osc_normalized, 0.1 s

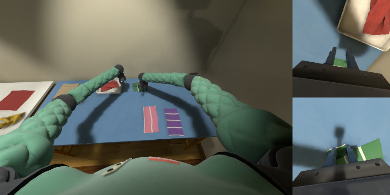R 897 -17 814, 0 -1 -100, 11 99 -1, 31. L 918 200 901, 0 0 -100, 99 15 0, 31. Base. Camera 144 -2 1667, 61 -4 -79, -6 -100 0

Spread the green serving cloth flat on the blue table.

[0.000, 0.000, 0.000, 0.000, 0.000, 0.000, 0.43, 0.000, 0.000, 0.000, 0.000, 0.000, 0.000, 0.43, 0.000, 0.000, 0.000]
